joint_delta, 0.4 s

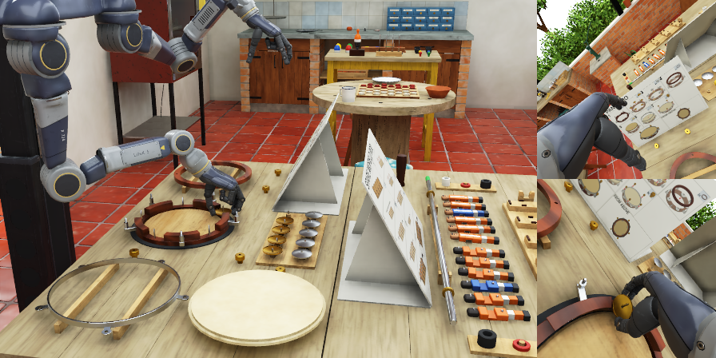R joints -65 8 24 87 -15 -60 19, 405 74 28, 0 0 -100, 91 42 0, 41, tips 15 18 124, 24 75 125, 6 74 125, -10 43 56, -22 42 51. L joints 72 74 -47 99 67 -98 11, 471 398 396, 0 0 -100, -100 0 0, 96, tips 15 12 123, 24 -105 124, 6 -106 125, -10 -40 66, -21 -39 60. Torso joints 709. Base. Camera 829 -1405 654, -19 93 -33, 98 19 -1

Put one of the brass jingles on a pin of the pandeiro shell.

R500499499494499507503485t501509499i499495499m500497499r500499500l500500500 Lt500500500i500500500m500500500r500500501l500500500 B500500500
